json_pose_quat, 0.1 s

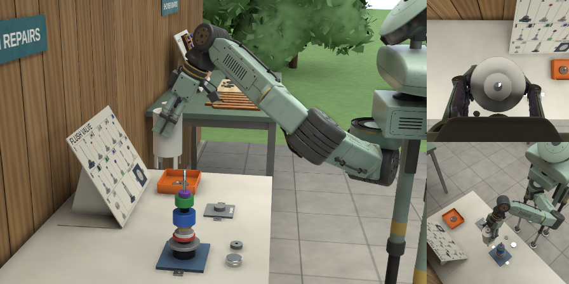R 762 79 337, 46 0 -89, 0 -100 0, 73. Base. Camera 496 1372 691, 11 -95 -29, -99 -12 2
{"arm": {"position": [0.762, 0.079, 0.337], "rotation": [0.000, 0.972, 0.000, 0.234], "gripper": 0.073}, "base": [0.000, 0.000, 0.000]}

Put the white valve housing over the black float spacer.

{"arm": {"position": [0.736, 0.111, 0.369], "rotation": [0.000, 0.972, 0.000, 0.233], "gripper": 0.063}}
